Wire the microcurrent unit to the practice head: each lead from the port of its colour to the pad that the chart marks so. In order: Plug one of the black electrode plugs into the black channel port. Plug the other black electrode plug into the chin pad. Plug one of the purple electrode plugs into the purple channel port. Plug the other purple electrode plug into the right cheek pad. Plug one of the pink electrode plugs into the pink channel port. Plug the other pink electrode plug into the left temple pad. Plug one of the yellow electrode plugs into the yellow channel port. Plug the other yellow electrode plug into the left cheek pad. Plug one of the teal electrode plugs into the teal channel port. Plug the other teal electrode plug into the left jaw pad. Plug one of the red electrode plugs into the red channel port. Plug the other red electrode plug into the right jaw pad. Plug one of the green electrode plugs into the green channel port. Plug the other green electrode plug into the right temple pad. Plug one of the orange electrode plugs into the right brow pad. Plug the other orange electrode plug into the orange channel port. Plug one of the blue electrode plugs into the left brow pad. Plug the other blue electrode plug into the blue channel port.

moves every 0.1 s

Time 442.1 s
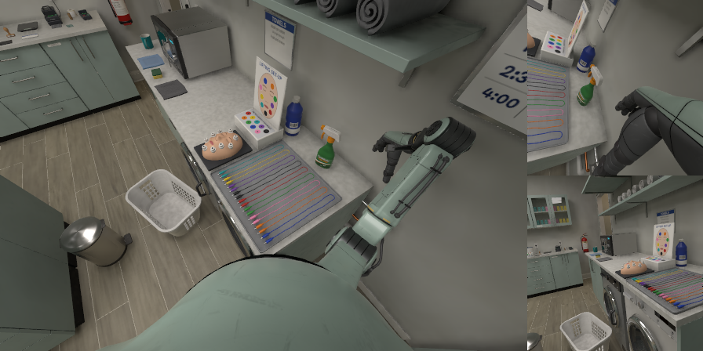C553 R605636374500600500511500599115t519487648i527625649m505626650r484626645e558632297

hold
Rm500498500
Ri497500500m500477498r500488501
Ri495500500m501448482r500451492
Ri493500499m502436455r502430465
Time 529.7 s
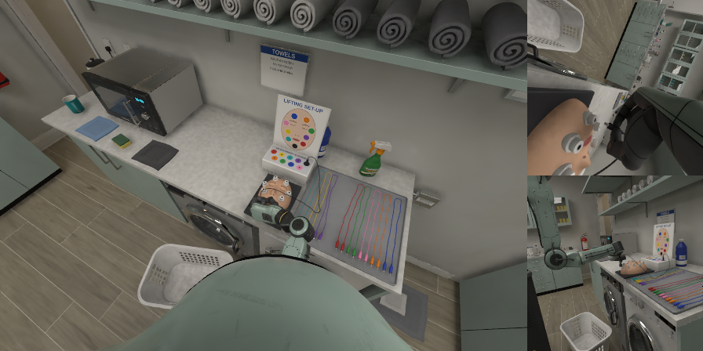C553 R502692372494538592401512488000t521545627i525567631m508554576r487551568e505662244

hold
hold
R500501500t504519490i505480486
hold
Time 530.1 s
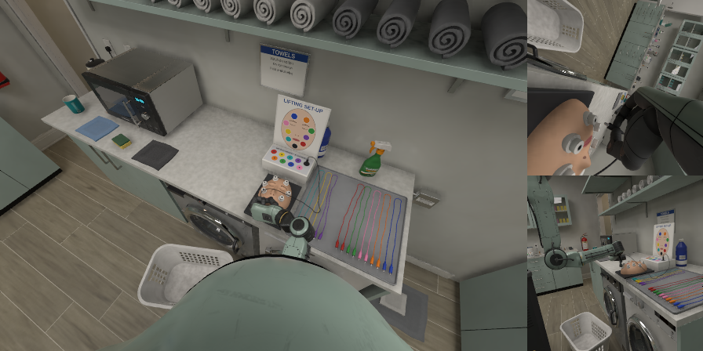C553 R502693372493538592401512488000t522545627i525567630m508554576r487551568e505662245

hold
hold
R502507500501500500500
R503514499
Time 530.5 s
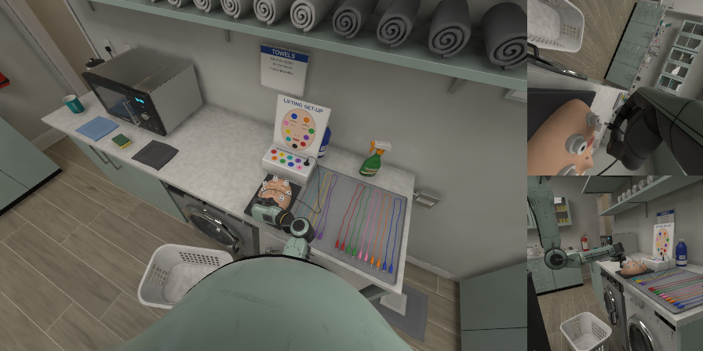C553 R503695372493538592401512488000t522545627i525567630m508554576r487551568e505662245

R503514500
R502509501
R502505500
R503504498
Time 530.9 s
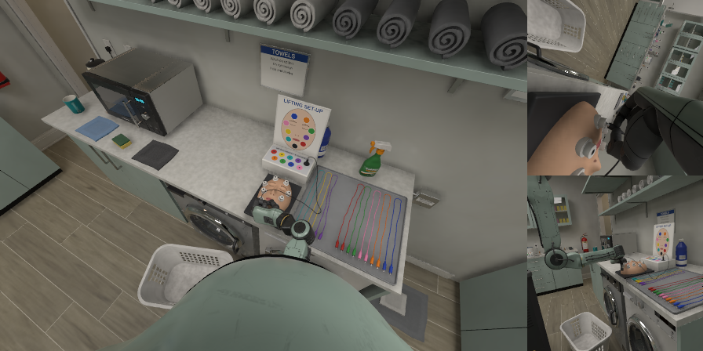C552 R504698372493537593401512488000t521545627i525567631m508554576r487551568e505662245

R503504497
R503505496
R504505494
R503506492
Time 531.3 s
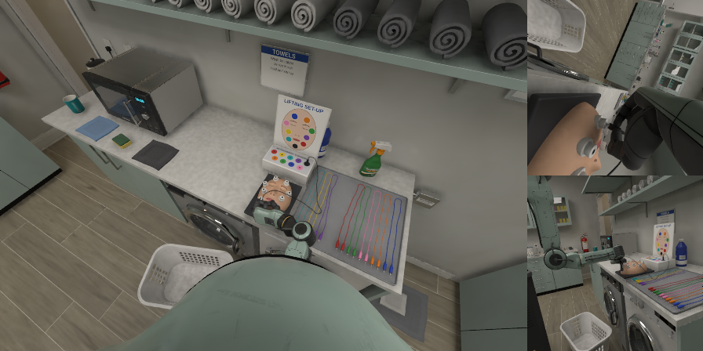C553 R505698371493537593401512488000t520545628i524568631m508554576r487551568e505662244

R503506491
R503506490
R504505490
R503504492
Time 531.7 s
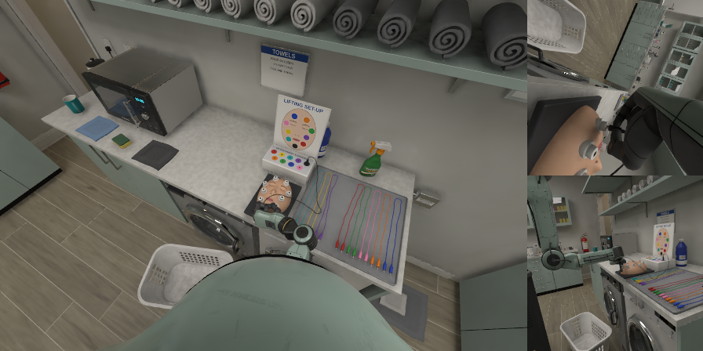C553 R505699367493537593401512488000t520545628i524568632m508554576r487551568e504662242

R501504496t505518490i505478484
R500502501
hold
R501503499
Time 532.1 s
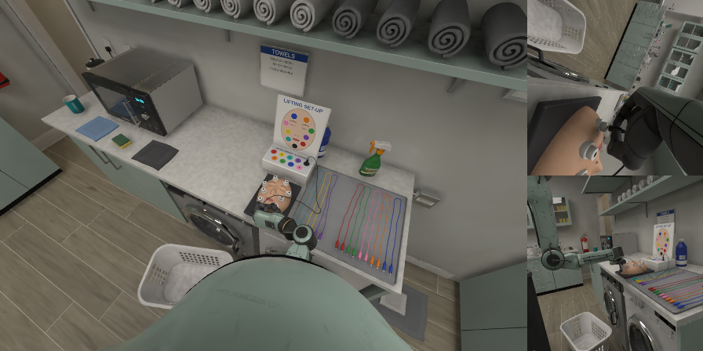C552 R505699368493537593401512488000t520545628i524568632m508554576r487551568e504662242

hold
hold
Rt506519489i506477482
R501504499t506520489
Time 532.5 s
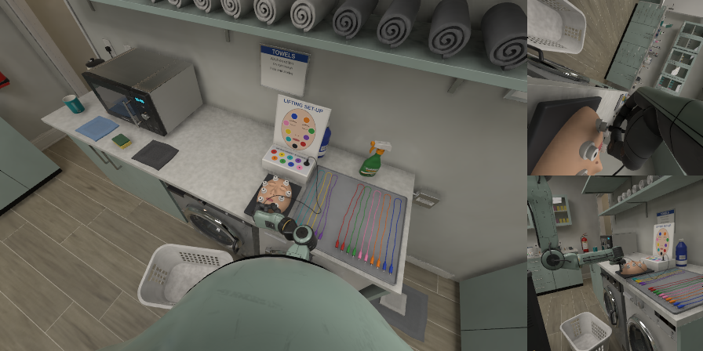C553 R505699368493537593401512488000t520545628i524568631m508554576r487551568e504662242

R501507500
R502511500
R502515501
R502514501
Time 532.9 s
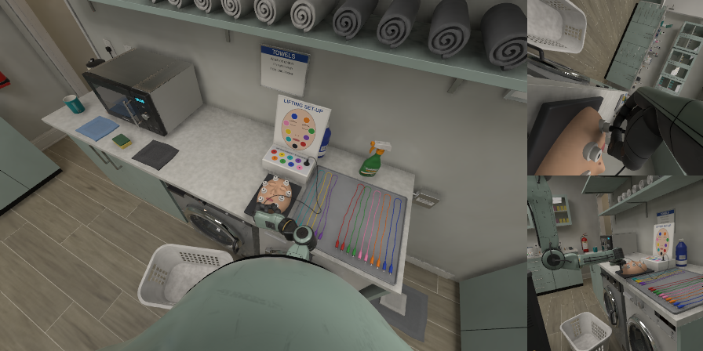C552 R505700369493536593401512488000t519545628i524568631m508554576r487551568e505662244

R501514500t505522487i505478485
hold
hold
hold
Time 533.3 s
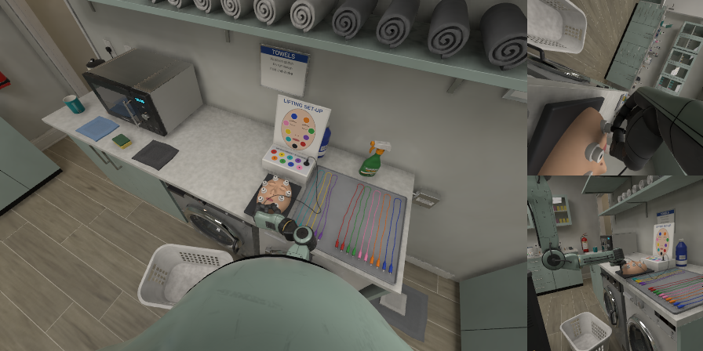C552 R505701369493536593401512488000t517545627i524568632m508554576r487551568e504662244

R500506500
R500501499
R500499499
R500498498
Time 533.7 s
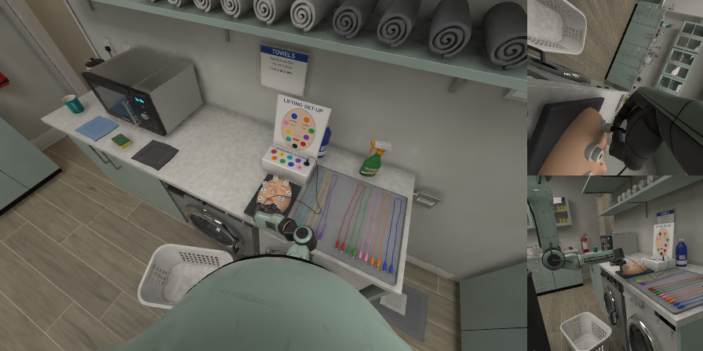C553 R505701367493538592401512488000t518545628i524568632m508554576r487551568e504662242

hold
hold
R500500499t506516491i504482488
R500501499t502506497i501493496
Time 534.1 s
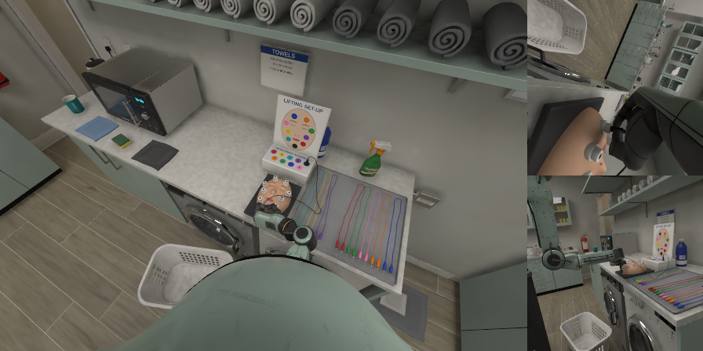C553 R505701368493537593401512488000t518545628i524568632m508554576r487551568e504662242

Rt500499500i500501500
R500499498
R498488497t500499500i500501500
R498477494499501500500t500499500i500501500
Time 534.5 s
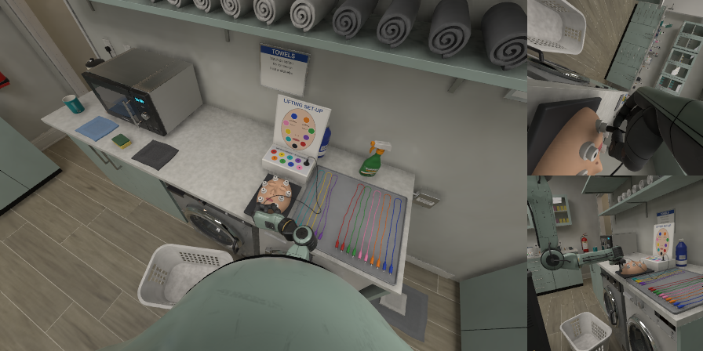C553 R505697366493538592401512488000t518544628i524570632m508554576r487551568e504662241

R504479492494505502500t500497500i500503500
R511488492488509505500t501496500i499506499m500499504r500499503
R514494494486511506500t503497501i500504499m500499507r500499506
R516498495486511506500i500501499m500500507r500499506
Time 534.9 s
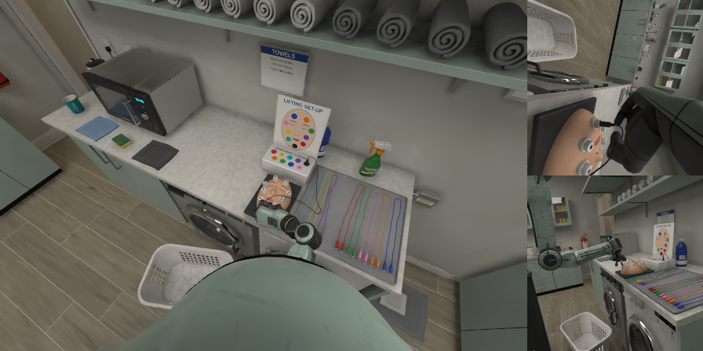C553 R510693363503553585400504501005t520540629i524575631m508553581r487550572e503662240

R516500494487512506500t503499500m500500507r500499507
R516501494488513506500m500500506r500499506
R515501494488513506500t501500500m500499505r500499505
R515500495488513506500
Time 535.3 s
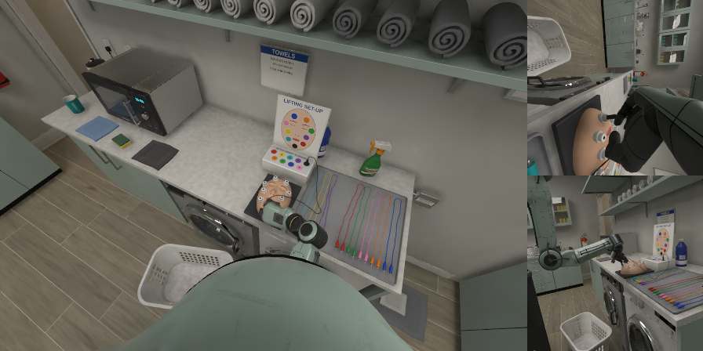C553 R518694360512569571402496520005t522539628i524574631m508552588r487549579e503662240

R516501495488514506500
R516502495489514505500m500500501
R516502495490515505500
R516502495490515506500
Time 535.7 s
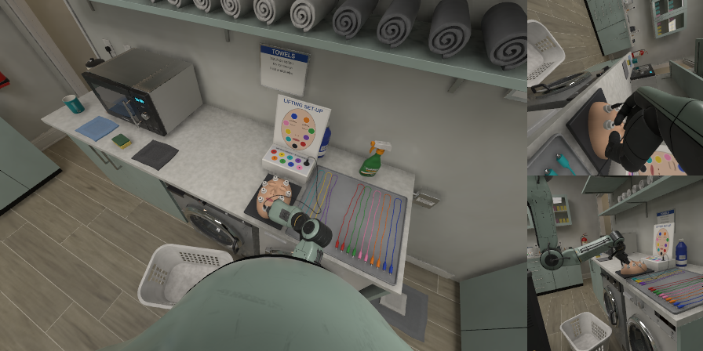C553 R525695357519581555410493542004t522539629i524574631m508552589r487549580e503662241

R515502495491515506500
R516502495491516506500
R516503495492516506500
R516503496492516505500
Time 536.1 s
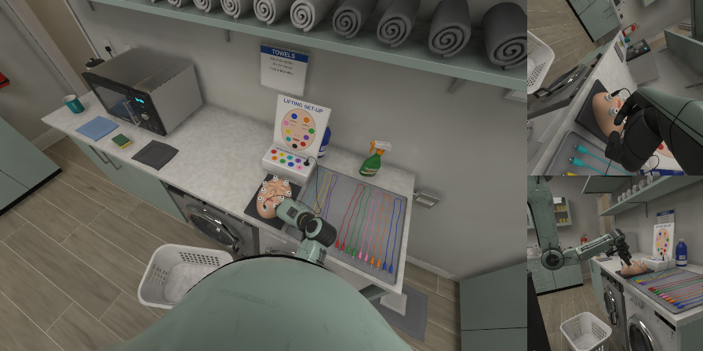C553 R532697354522590538423492564004t522540629i524574631m508552589r487549580e504662243

R516503495493516505500
R516502495494516505500
R516503495494517505500
R516503495494517505500
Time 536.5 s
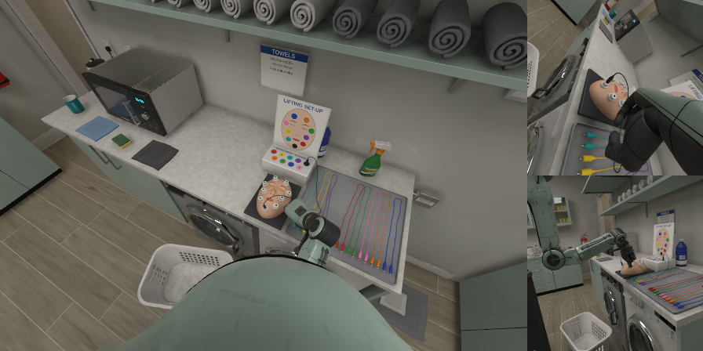C553 R540698351522595523443493582004t522540629i524574631m508552589r487549580e504662244

R516504495495517505500
R516504495496517505500
R517503495496518505500
R517503495496518505500
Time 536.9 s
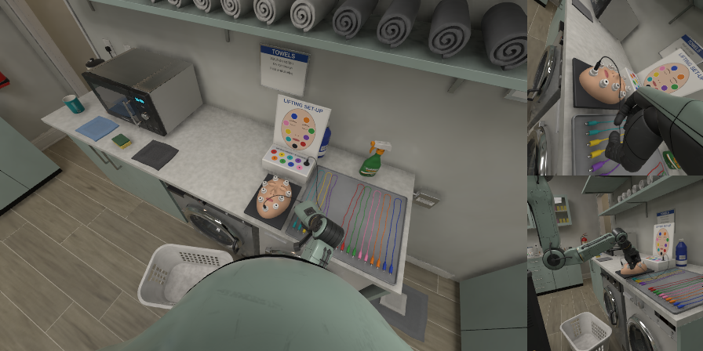C553 R547700348519598511468495595004t522540629i524574631m508552589r487549580e505662244

R516504494497518505500
R516504494498518504500
R517504494498518504500
R516504494499518504500
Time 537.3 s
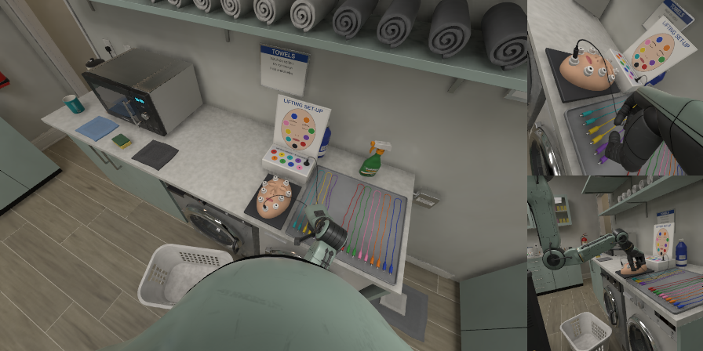C553 R554702345513599503496497600004t522540629i524574631m508552589r487549580e505662245

R516505494500518504500
R516505494500518504500
R516505494500518504500
R516505494501518503500
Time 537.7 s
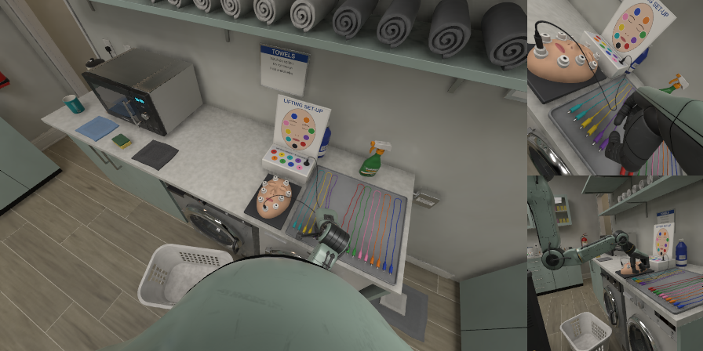C553 R561704342506600501524498597004t522540629i524574631m508552589r487549580e504662244

R516505494502518503500
R515507493502518503500
R513510494502516503500
R511513496502514502500
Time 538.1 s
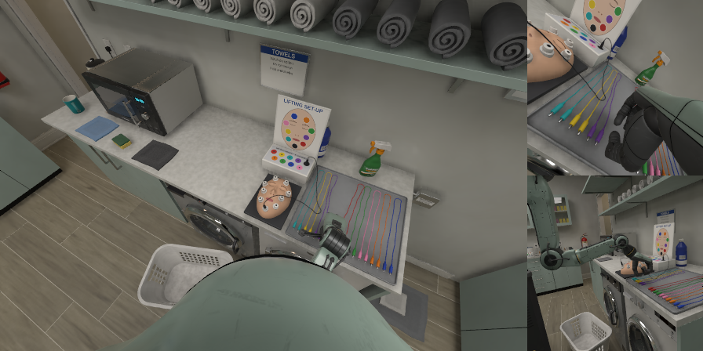C553 R568708340501600503549497587004t522540629i524574631m508552589r487549580e503662243

R506509498501508500500
R501504499
R500501500500500500500
hold
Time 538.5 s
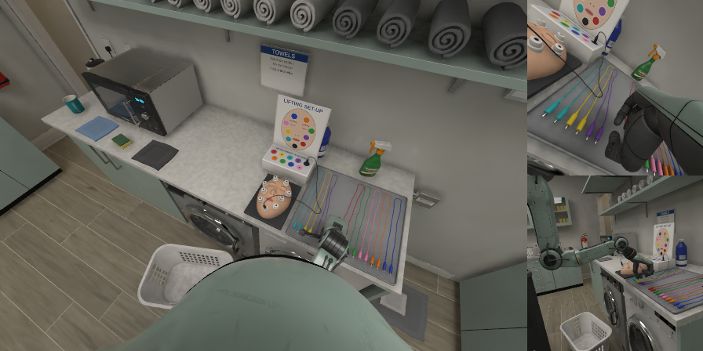C553 R569710340501600504553496585004t522540629i524574631m508552589r487549580e503662242

hold
R497508502t500496500i499503499
R495516504t500493500i499506499
R494518504t500492501i499507500
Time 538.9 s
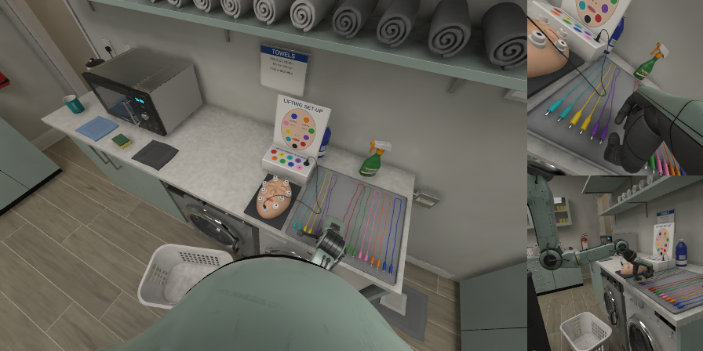C553 R567714341501600504552496585011t522535629i523578630m508552589r487549580e503662242

R495516503t500495500
R497514501
R499511500
R500508500
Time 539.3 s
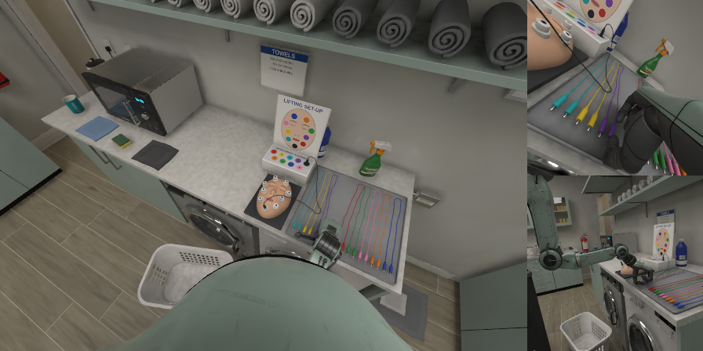C553 R566720341501600503552496585016t522531629i523581631m508552589r487549580e502662242

R500506500
R501503502
R503501505
R506501510
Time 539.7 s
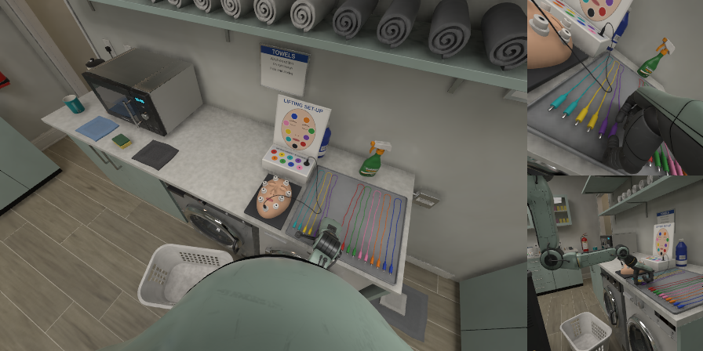C552 R567721343501600504552496585016t522531628i523581631m508552589r487549580e503662243

R509501515
R510501516t501500501
R510501515
R507501511
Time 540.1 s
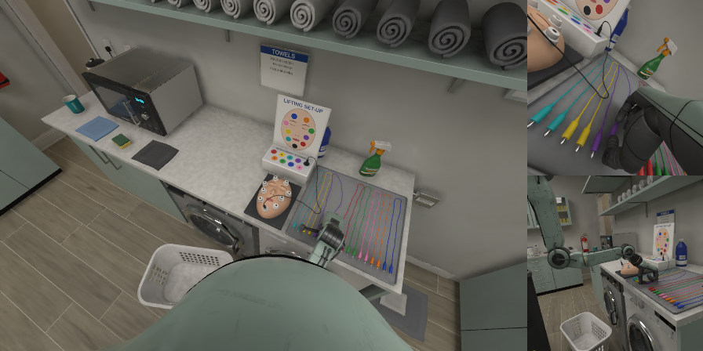C553 R571721349501600503552496585016t523531629i523581631m508552589r487549580e508662249

R504501507
R501499502
R500496499
R499491499
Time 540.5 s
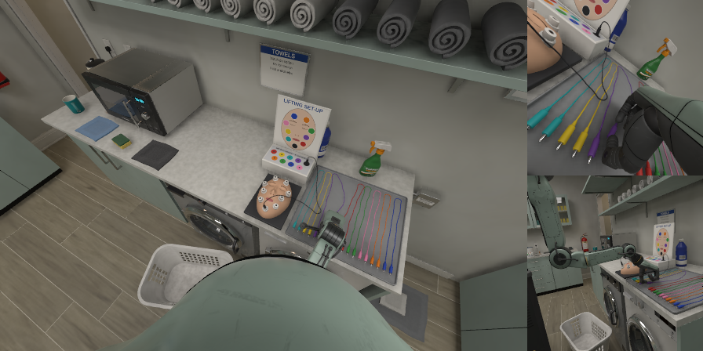C553 R572720350501600503552496585016t523531629i523581631m508552589r487549580e509662250

R499488499
R500492499
hold
hold
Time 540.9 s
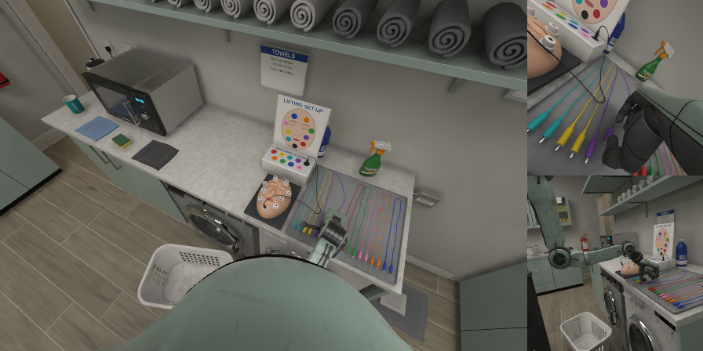C553 R572717350501600504552496585016t523531629i523581631m508552589r487549580e509662250

R500500500
R500499500500498500500t499502500i500498500
R500498500500492500500t500505500i501495500
R500496500500485499500i501495500
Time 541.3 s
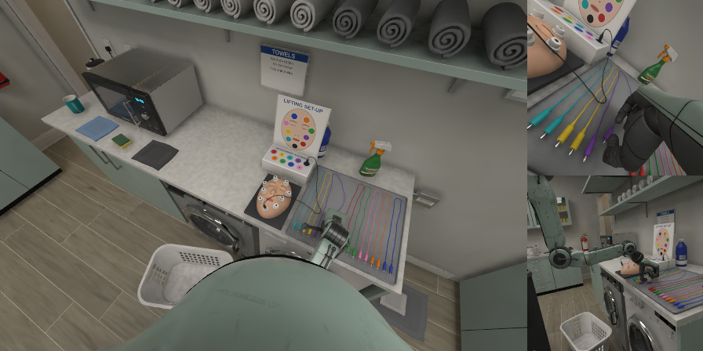C553 R572716350501600504545496589012t522534629i523578631m508552589r487549580e509662250

R500495500500481499500i501496500
R501494501500481500500i500498500
R500495501500481500500t500502500
R500495501500481500500t500501498i500496498m500500499r500500499
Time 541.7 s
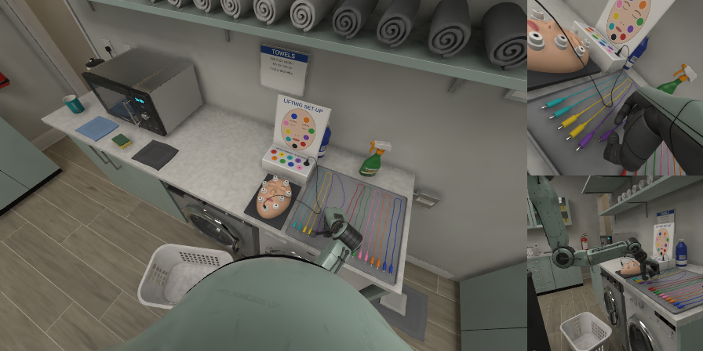C553 R571714350501600504516496599007t523537629i524575631m508552589r487549580e512662253

R500495501500482500500t500499500i500500499m499500500r500499500
R500495501500482500500t499500500i500501500
R501494501500481500500r500500501
R501495501500481500500t500501500
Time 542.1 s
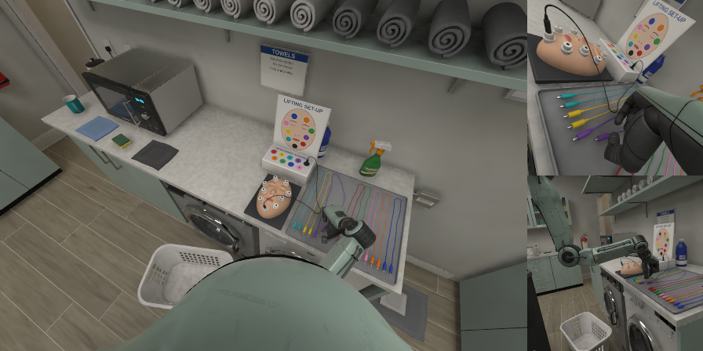C553 R572712351501600505487495599007t522537629i524575630m507552589r487548580e518661258

R501495501500482500500
R501495502500482500500
R501495502500481500500
R501495502499481500500
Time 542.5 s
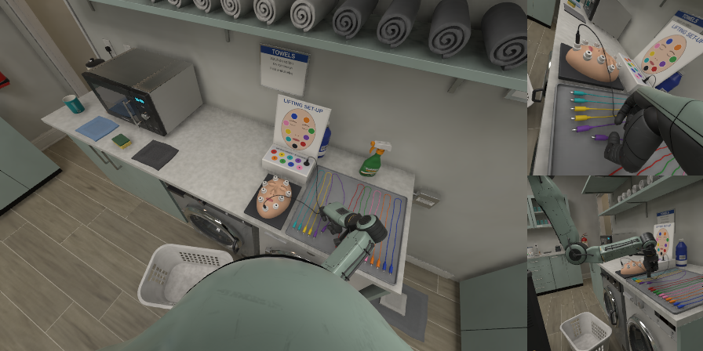C553 R572709352500600505459495591007t522538629i524575630m507552589r487548580e525659264

R501495502499482500500
R500495502500482500500
R500495503500481500500
R501496503500481500500
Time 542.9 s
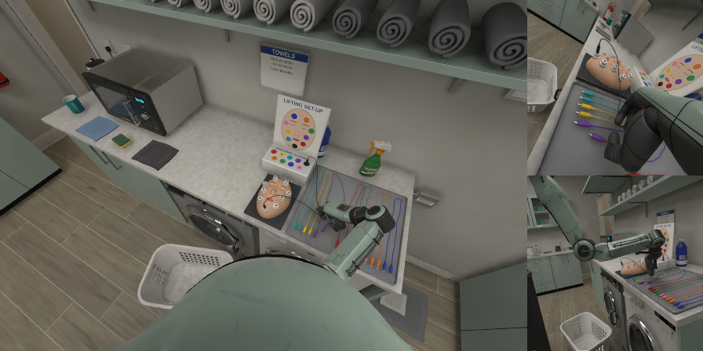C553 R572707353499600505435496576007t522538629i524575630m507552589r487548580e532656271

R501497504500481500500
R502499504500482500500
R502504503499484500500
R501508503499487500500
